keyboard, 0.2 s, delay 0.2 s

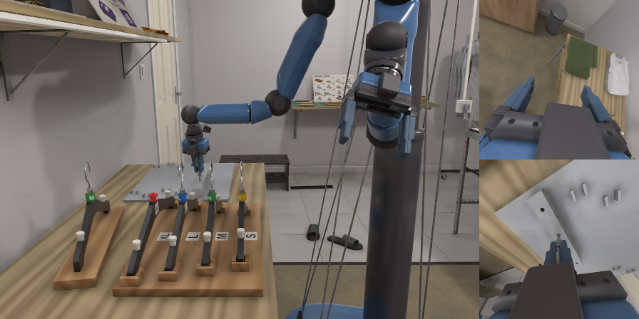R -168 428 1496, 6 98 19, -95 0 32, 8. L 228 151 667, -25 77 -59, -96 -27 6, 94. Base. Camera 528, -1 25 97, 100 2 0

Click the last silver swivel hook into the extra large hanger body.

R> a1 r24 s5 e2 j1 x8
